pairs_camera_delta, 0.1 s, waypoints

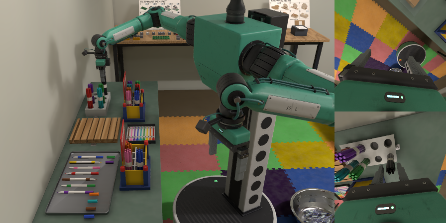R -360 -189 1828, 0 88 48, -4 -48 88, 38. L 154 135 860, 0 88 48, -44 -43 79, 110. Base. Camera 850, 0 -88 -48

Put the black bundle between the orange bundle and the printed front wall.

R: position x=+0 y=+2 z=+1 rotation rx=-0.5 ry=-0.3 rz=-0.3 | L: position x=+0 y=+0 z=+0 rotation rx=+0.0 ry=+0.0 rz=+0.1 | base forward=+0 left=+0 turn_left=+0.0
